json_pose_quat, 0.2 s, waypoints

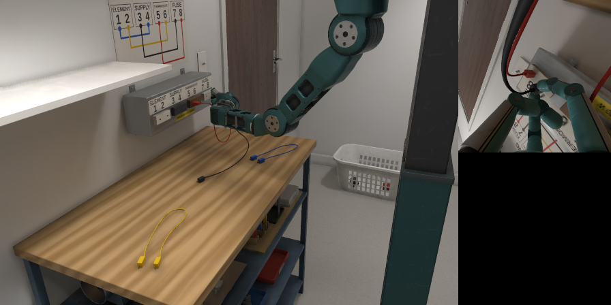R 656 -352 204, 73 -69 -1, 69 73 0, 20, tips 0 29 104, 11 7 150, -11 6 149. Base. Camera -57 1010 603, 40 -83 -39, -90 -43 -4
{"arm": {"position": [0.656, -0.352, 0.204], "rotation": [0.654, 0.263, 0.660, -0.260], "gripper": 0.020, "thumb": [0.000, 0.029, 0.104], "index": [0.011, 0.007, 0.150], "middle": [-0.011, 0.006, 0.149]}, "base": [0.000, 0.000, 0.000]}

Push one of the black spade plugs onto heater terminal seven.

{"arm": {"position": [0.658, -0.352, 0.204], "rotation": [0.657, 0.263, 0.657, -0.260], "gripper": 0.006, "index": [-0.004, -0.003, 0.139], "middle": [0.004, -0.002, 0.139]}, "base": [0.000, 0.000, 0.001]}
